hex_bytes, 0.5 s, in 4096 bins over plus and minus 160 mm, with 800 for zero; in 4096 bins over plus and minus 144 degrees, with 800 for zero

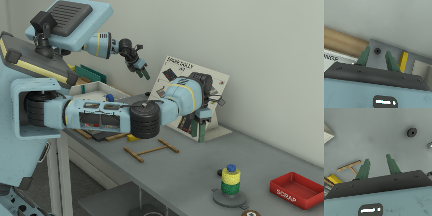R 136 705 1591, -1 100 -1, 38 -1 -92, 47. L -90 699 2351, 43 82 38, 68 -1 -74, 45. Base. Camera 809, 0 35 94, 100 0 0

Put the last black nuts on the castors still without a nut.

8D8C5493780080080091373784392780080080090D800800800
